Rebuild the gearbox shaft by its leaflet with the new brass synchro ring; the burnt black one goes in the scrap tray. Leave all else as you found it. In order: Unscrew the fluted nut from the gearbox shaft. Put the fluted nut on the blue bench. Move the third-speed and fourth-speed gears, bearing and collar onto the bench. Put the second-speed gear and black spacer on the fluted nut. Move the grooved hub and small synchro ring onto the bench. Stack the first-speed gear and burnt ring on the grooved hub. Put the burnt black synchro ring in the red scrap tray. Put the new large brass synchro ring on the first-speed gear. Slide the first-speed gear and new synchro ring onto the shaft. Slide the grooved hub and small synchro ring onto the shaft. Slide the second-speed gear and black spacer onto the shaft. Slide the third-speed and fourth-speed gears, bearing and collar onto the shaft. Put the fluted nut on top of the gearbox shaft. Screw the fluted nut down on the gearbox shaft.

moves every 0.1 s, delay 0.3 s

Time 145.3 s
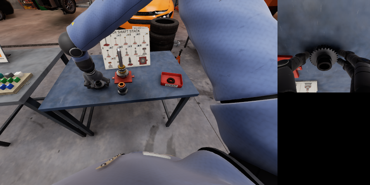C551 R427626371489594531401493484089t500443676i515554678m485554678e528489360

Rt500501500i500500501m500501500
Rt500510499i500495499m500495499
R500499499t500520497i500487498m500487498
Rt500527495i500480497m500480497
hold
Rt500528495i500478497m500478497
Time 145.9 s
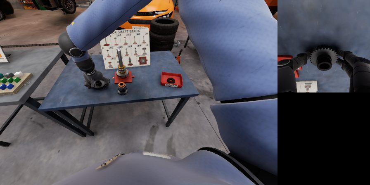C551 R428626371489594531401493484076t500450676i515548678m485548678e529489360

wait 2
R499494499
R499487499
R499475499
R500464499e511480492
R500451499e514473488
R500445499e515471485
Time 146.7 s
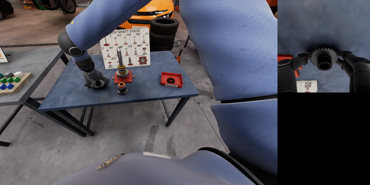C551 R428623371489594531401493484075t500451676i515548678m485548678e530486359

R500443499e515471484
R500445499e514472484
R500444500e514473484
R502445501e515474483
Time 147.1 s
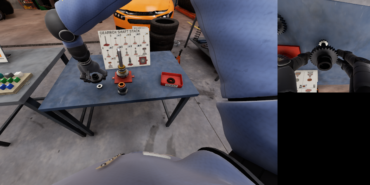C551 R428604371488594531402493484075t500451676i515548678m485548678e535474353

R506445504500500500500e518475483
R512447507e522478485
R519451512e528481487
R527458517e532485490
